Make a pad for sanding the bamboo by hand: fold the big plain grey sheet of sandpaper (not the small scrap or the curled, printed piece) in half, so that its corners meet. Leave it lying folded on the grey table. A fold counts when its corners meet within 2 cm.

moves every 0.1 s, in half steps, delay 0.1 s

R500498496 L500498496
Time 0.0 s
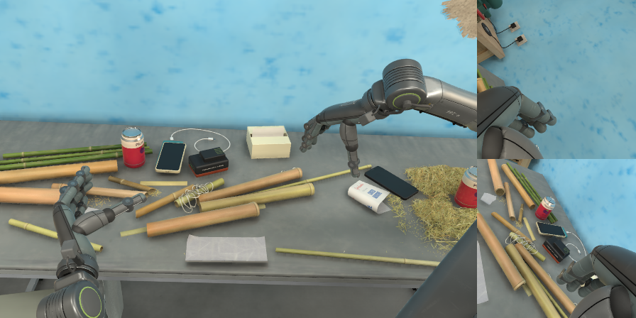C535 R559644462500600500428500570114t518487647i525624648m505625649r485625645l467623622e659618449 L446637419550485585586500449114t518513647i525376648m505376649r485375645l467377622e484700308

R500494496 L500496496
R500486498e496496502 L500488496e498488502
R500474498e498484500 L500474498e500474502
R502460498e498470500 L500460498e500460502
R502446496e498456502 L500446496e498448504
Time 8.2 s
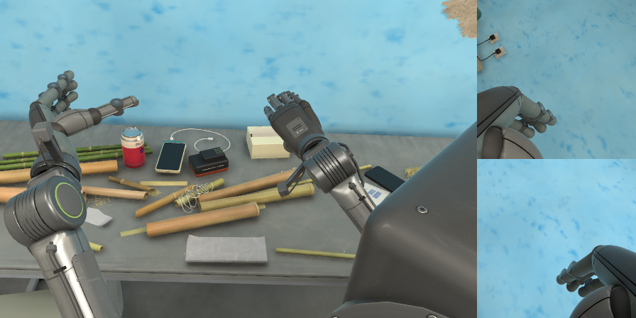C535 R531647474509570571448443563114t518487647i525624648m505625649r485625645l467623622e599663371 L446587419550485585586500450114t518513647i525376648m505376649r485375645l467377622e484650308

R428640445432510533500
R428630445439510529500
R434616445445510524500
R438604443449510522500
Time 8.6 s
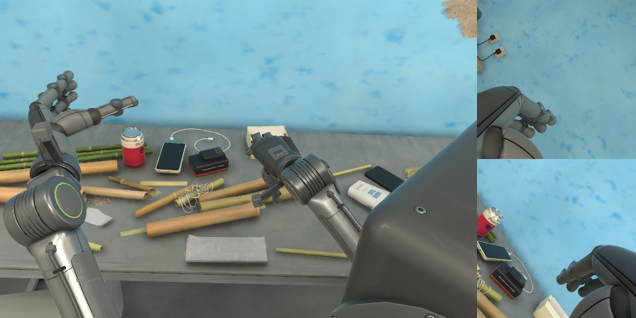C535 R519669464500590544460460582114t518487647i525624648m505625649r485625645l467623622e591663367 L446588419550485585586500450114t518513647i525376648m505376649r485375645l467377622e484650308

R444592443453508518500
R452580444457508516500
R458570446461508512500
R462558450465508510500
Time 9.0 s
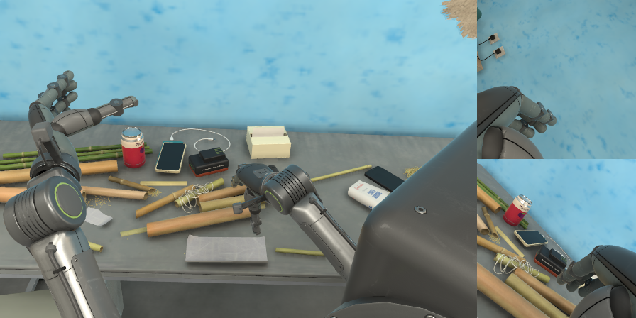C535 R511682454493597522467477592114t518487647i525624648m505625649r485625645l467623622e586662365 L446587419550485585586500450114t518513647i525376648m505376649r485375645l467377622e484650308

R468548457472508509500
R474538463476506507500
R479530469482504505500
R485522475486504505500
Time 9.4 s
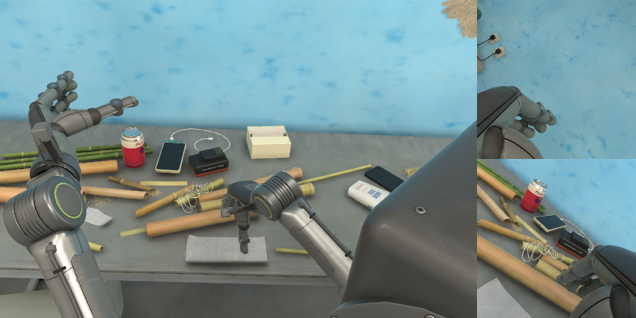C535 R507688449490599510471487595114t518487647i525624648m505625649r485625645l467623622e582662364 L446588419550485585586500450114t518513647i525376648m505376649r485375645l467377622e484650308

R491514484
R496506490
hold
R502500498498500500500
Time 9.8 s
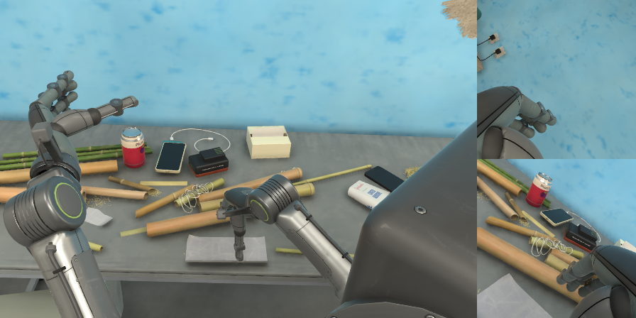C535 R505690447489599507472491596114t518487647i525624648m505625649r485625645l467623622e582662363 L446587419550485585586500449114t518513647i525376648m505376649r485375645l467377622e484650308

hold
hold
R500498498
hold
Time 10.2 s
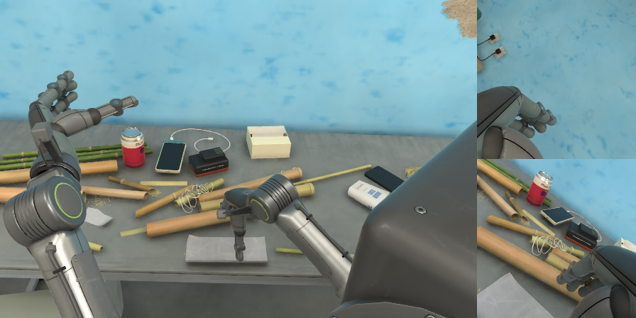C535 R505690447489599506472491596114t518487647i525624648m505625649r485625645l467623622e582662363 L446587419550485585586500449114t518513647i525376648m505376649r485375645l467377622e484650308

hold
R500496498
R502494496
hold
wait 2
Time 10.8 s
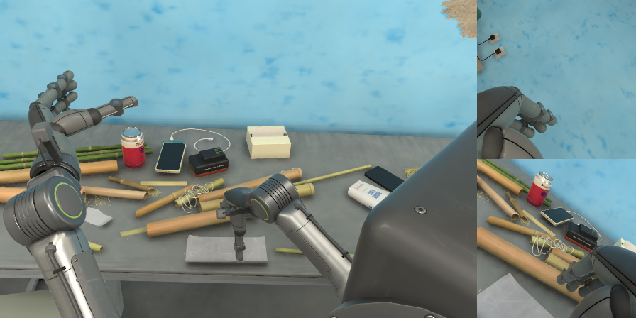C535 R506690446489599506472491596114t518487647i525624648m505625649r485625645l467623622e582662363 L446587419550485585586500449114t518513647i525376648m505376649r485375645l467377622e484650308

R500500498r500499500
R500504500500502500500t500502501i500498501m500498500r500498500l500499501
R498508500498506500500i500499500m500499500r500498500l500498501
R498512502498508500500t500506502i500497501m500498500r500496500l500497502
R496516502496510500500t500503501i500497500m500497500r500498500l500499500
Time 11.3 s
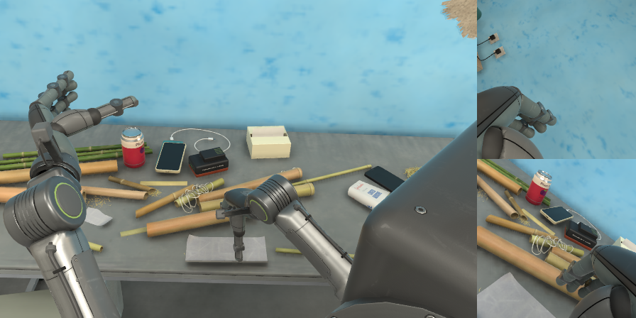C535 R505692447489599505475492596114t518491648i525622649m505623649r485622645l467621624e581661363 L446587419550485585586500450114t518513647i525376648m505376649r485375645l467377622e484650308

R496518502494512500500t500504500i500495500m500495500r500496500l500499501
R496520504494514498500i500496500m500495500r500496500l500497501
R496522504494514498500t500502500i500496500m500495500r500495500l500498501
R496522504494514498500t500504500i500496500m500495500r500495500l500499501
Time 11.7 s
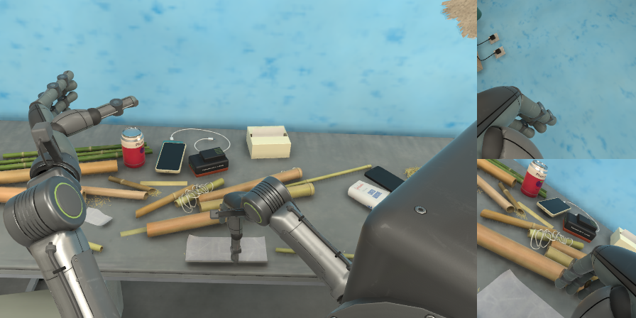C535 R504695447490599503481495598105t518494648i525617649m505618649r485617645l467617625e579661365 L446587419550485585586500450114t518513647i525376648m505376649r485375645l467377622e484650308

R496522502494514500500t500504501m500499500r500494500l500497502
R494522502494514500500t500500499i500499500m500499500r500499500l500502499
R494522502494514500500t500501499i500497500m500496500r500497500l500499500
R494522504494514500500t500502499i500495500m500495500r500496500l500498501
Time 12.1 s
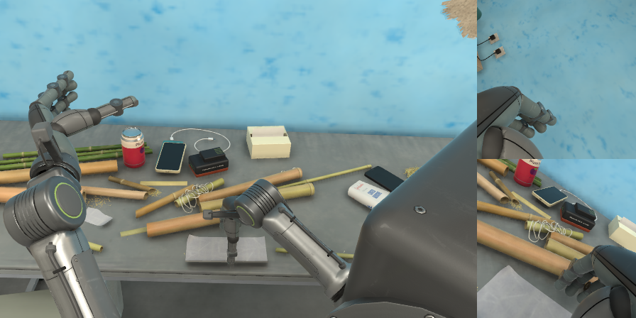C535 R503699448491600500488499599099t518497648i525613649m505615649r485613645l467617625e577660366 L446587419550485585586500450114t518513647i525376648m505376649r485375645l467377622e484650308

R496524504494514498500t500506500m500495500r500495500l500496502
R498528504t500503500i500499500m500499500l500495502
R500530502496508498500t500507501i500498500m500498500
R500530502496506500500t500502500i500499500l500501500
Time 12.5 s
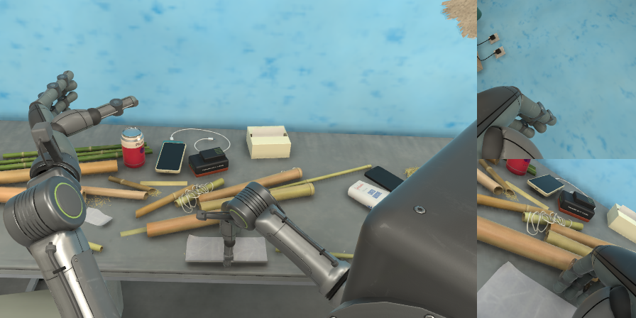C535 R503704448492600497495502600088t518503648i525608649m505610649r485609645l467611628e576660368 L446588419550485585586500450114t518513647i525376648m505376649r485375645l467377622e484650308

R500526500494504500500t500503500m500499500l500499500
R500522500t500506500i500497500m500498500
R500520498t499500500i501500500l500497501
Ri500501500l500500501
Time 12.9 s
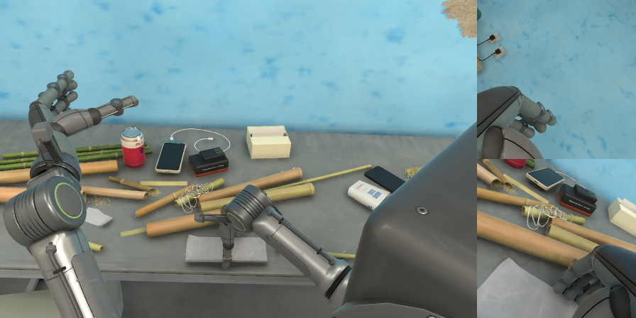C535 R503705449492600497496503600082t518507648i525606649m505608648r485609645l467610628e575659370 L446587419550485585586500449114t518513647i525376648m505376649r485375645l467377622e484650308

Ri500501500m500500502
Rt500498500m500500502
hold
hold
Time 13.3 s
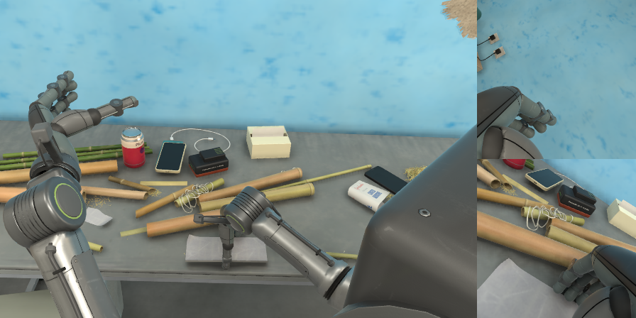C535 R502706450492600498497502600085t518504648i525608649m504607647r485609645l467608629e575659370 L446587419550485585586500449114t518513647i525376648m505376649r485375645l467377622e484650308

R502512492m501501503
R502508492
R502504492
R502500492m501501503
R500498492
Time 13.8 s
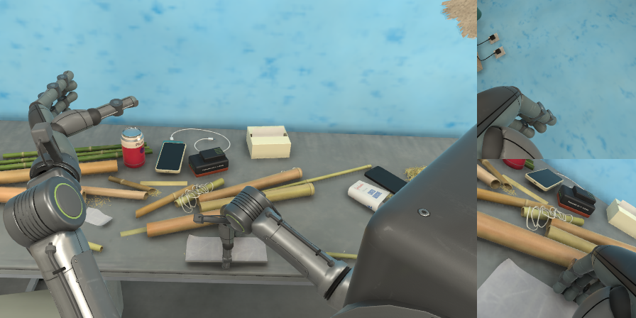C535 R502705449492600498497502600086t518504648i525608649m505608649r485609645l467608629e575659369 L446587419550485585586500450114t518513647i525376648m505376649r485375645l467377622e484650308

R500498492t500501500m500500501r500499500l500501500
R500502492496498502500
R500506492i500499500m500499499
R502510490496494502500t500502500i500498500m500500499r500497500l500499501
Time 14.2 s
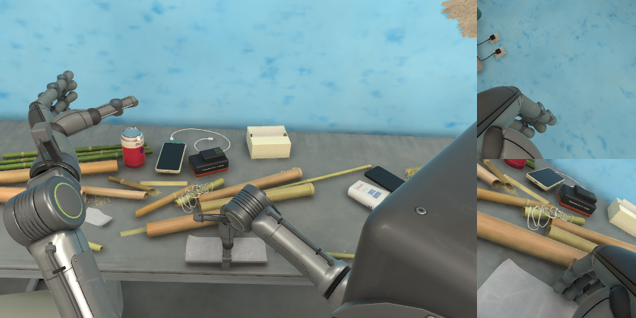C535 R502705448492600497496503600086t518504648i525607649m504609650r485608645l467609629e575659369 L446587419550485585586500450114t518513647i525376648m505376649r485375645l467377622e484650308

R505514488496490502500t500506500i500497500m500499499r500495500l500496501
R507514484496482500500t500507500i500496500m500498500r500495500
R509512482498476500500t500505500r500496500l500497500
R509512478496472500500t500505500i500496500m501494501r500497500l499500499
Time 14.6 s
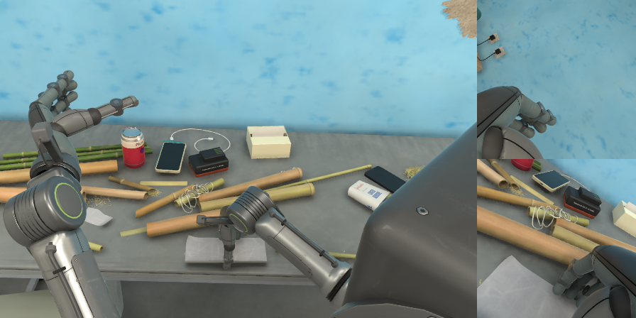C535 R503705447492600497487502599078t518511648i525603649m504610648r485602645l468600632e577660368 L446587419550485585586500449114t518513647i525376648m505376649r485375645l467377622e484650308

R509512476496470500500t500502500r500497500l499501499
R509512478496474502500t500501500r500497500l499501498
R507510482496480502500i500499500m500494501r500497500l499501498
hold
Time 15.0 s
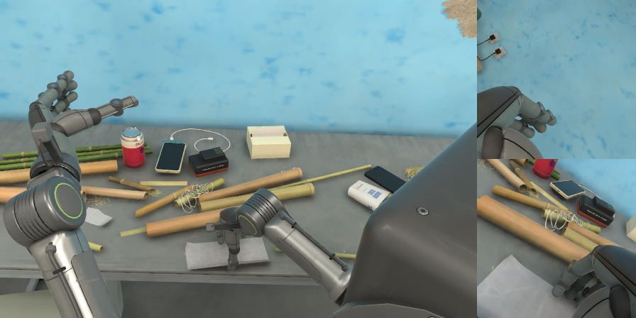C535 R504706445493600497474501597074t518512648i525601649m504608648r485599645l468599630e581661366 L446587419550485585586500449114t518513647i525376648m505376649r485375645l467377622e484650308

R504510490494494500500t500499500r500498500
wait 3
Rt500499500
R502510494t500498500i500501500r500503500l500502500
R502510496i500502500r500505500l501502501
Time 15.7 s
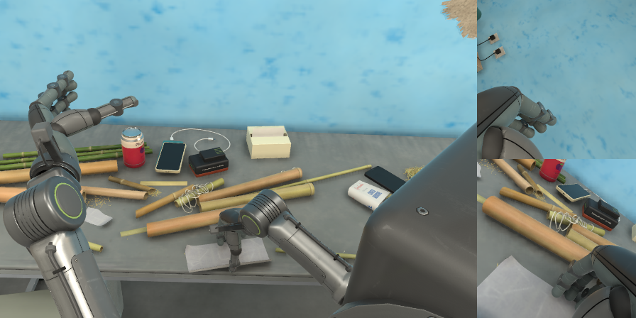C535 R504705445492600496472502596076t518511648i525601649m504608648r485598645l467600630e581661366 L446587419550485585586500450114t518513647i525376648m505376649r485375645l467377622e484650308

Ri500501500m501498501l500504500
R502510498492500500500m501495501
R502510500t500502500i500498500m501494501r500499500l500500499
Rr500498500
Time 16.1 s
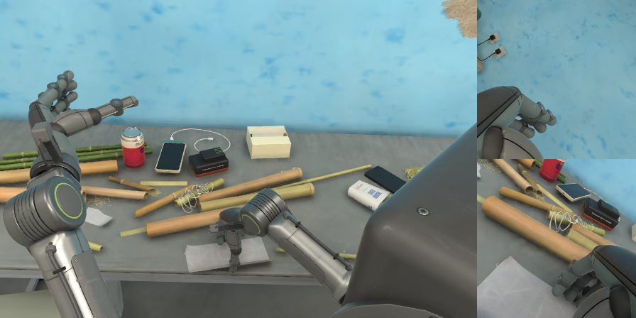C535 R504705445492600495473502596075t518510648i525601649m505606648r485601645l467603630e581661367 L446587419550485585586500449114t518513647i525376648m505376649r485375645l467377622e484650308

R500510500492498498500t500504500i500496500m500495501r500496500l500497500
R500510500m500495501
R500510500490500498500t500504500i500496500m500495501r500496500l500497500
R500510502t500504500
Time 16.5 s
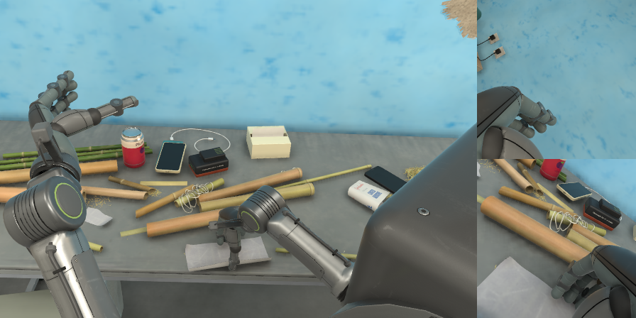C535 R504705446493600494472504596070t518512648i525597649m504603648r485597645l468599630e581661369 L446587419550485585586500450114t518513647i525376648m505376649r485375645l467377622e484650308

R500510502490500500500t500504500i500496500m500495501r500497500l500497500
Rt500505500
R502510500492498498500t500504500i500496500m500496501r500497500l500496500
R502510500492500498500t500504500m501496501r500497500
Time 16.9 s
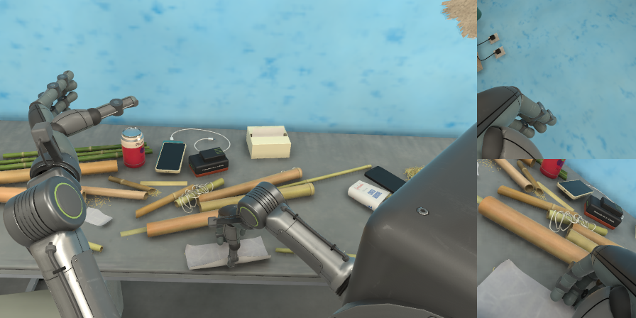C535 R503705447493599492472506596063t518516648i525593649m504600648r486595645l467597630e581661372 L446587419550485585586500450114t518513647i525376648m505376649r485375645l467377622e484650308

R502510500490500498500t500504500i500497500m501494501r500496500l500496500
R502510500t500504500m501496501
R500510500490500498500t500504500i500496500m500495501r500496500l500497500
R500510500488500497500t500504500m500492501
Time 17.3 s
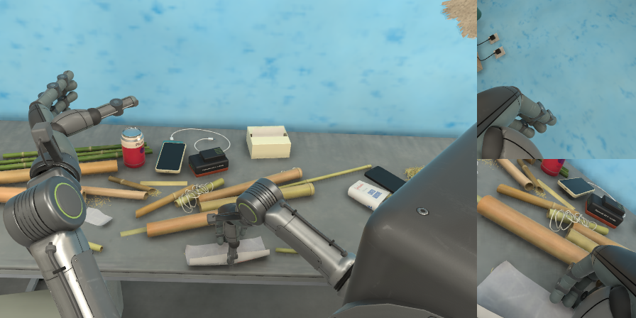C535 R503705448495599490472508596056t518519648i525590649m505596648r486591645l467593630e580660374 L446587419550485585586500450114t518513647i525376648m505376649r485375645l467377622e484650308

R500508502486500497500t500505500i500496500m500495502r500496500l500497500
R502508502484500497500m500493502l500497500
R502508502484500497500t499505499i500497500m500497501r500497500l500496500
R502510502484500495500t499505500m500496501
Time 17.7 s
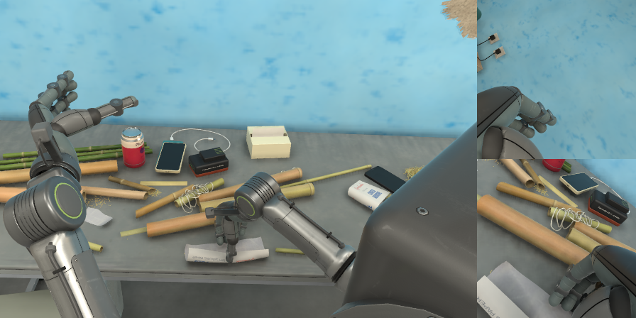C535 R503705449496599484473515595047t518522648i525585649m505589648r486586645l467588630e580659379 L446587419550485585586500450114t518513647i525376648m505376649r485375645l467377622e484650308

R502508502482500495500t500505500i500497500m500497501r500497500l500497500
R502508502484500495500t500505500
R502508502484500497500t500506499i500498500m500497501l500498500
R502510500488500497500m500497501
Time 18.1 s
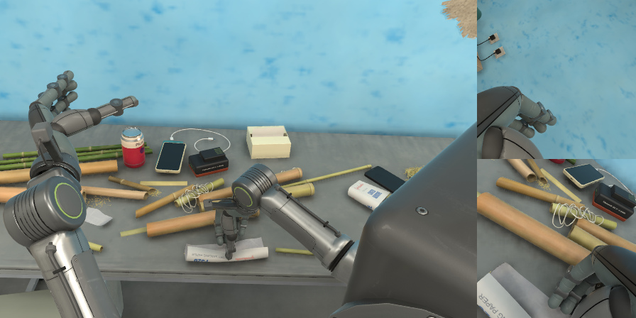C535 R502705450498597477473522594039t518526648i525582649m505585648r486584645l467586630e579657385 L446587419550485585586500450114t518513647i525376648m505376649r485375645l467377622e484650308

R502510498490500498500t500504500
Rt500501500m500503501r500498500l500498500
Rt500505499i500499500m500502501r500495500l500496500
Rt500506499i500498500m500501501l500495500
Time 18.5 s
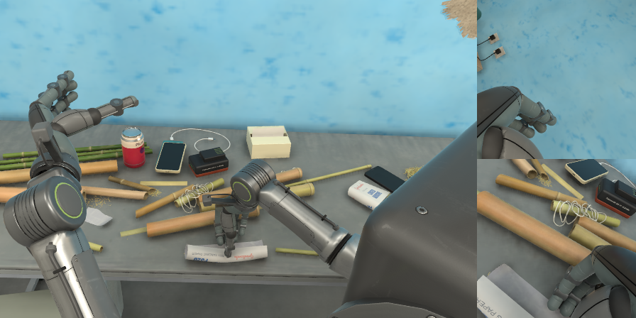C535 R502705450498597475473524593034t518529648i525580649m505583647r486582645l467584630e578657387 L446587419550485585586500449114t518513647i525376648m505376649r485375645l467377622e484650308

Rl500497500
Rr500498500
Rt500503500i500499500m500501502l500499500
Rt500502500
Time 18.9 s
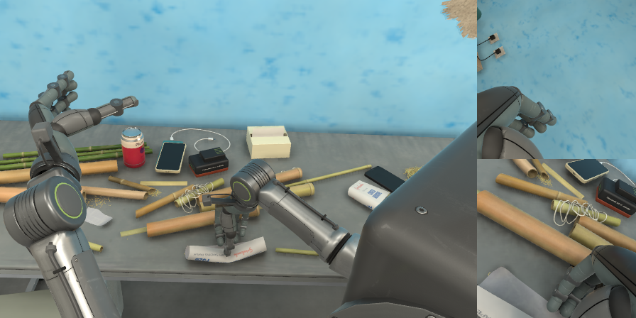C535 R502705450498597474473524593027t519534647i525577648m505581647r486578645l467580630e578657387 L446587419550485585586500449114t518513647i525376648m505376649r485375645l467377622e484650308

Rt499500500i500501501r499501500l500501500
R504506492t499496500i500504501r499504500l500504500
R504506490500500500500t499493501i500508501m500504502r500507500l500507500
R505506488t500496501i500506501m500502502r500504500l500504500
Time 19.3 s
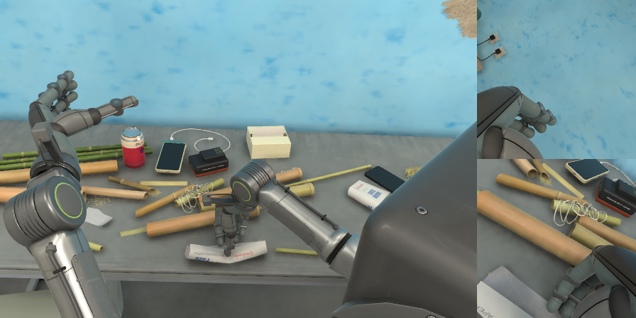C535 R502705450498597474473524593031t518531648i525578649m505581647r485581645l467584630e578657387 L446587419550485585586500449114t518513647i525376648m505376649r485375645l467377622e484650308

R507508488502500500500t500493501i500510501m500506502r500505500l500505500
R507508486502500502500t500497500i501507501m500504502r500501500l500501500
R507508486504500502500t499494499i501511500m500508502r500504500l500504500
R507508484504500502500t499498499i501508500m500505502r500501500l501500500
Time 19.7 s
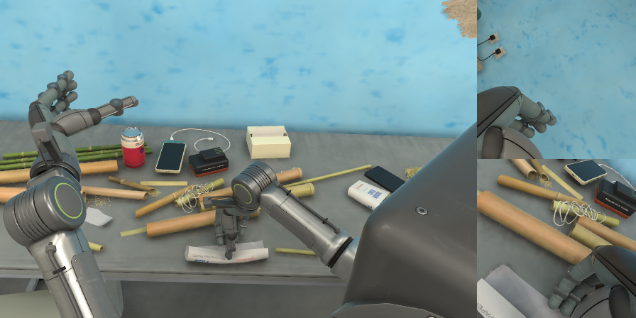C535 R503704449498597477473522594041t518525648i525584649m505584648r485585645l467588630e579658384 L446587419550485585586500449114t518513647i525376648m505376649r485375645l467377622e484650308

R507510484506500502500t499495499i500511500m500508502r500504500l500504500
R507510484506500502500t499497500m499508502
R507510484508500502500t500493500i500511500m499511502r500506500l500506500
R507512482508500502500m499510502r500504500
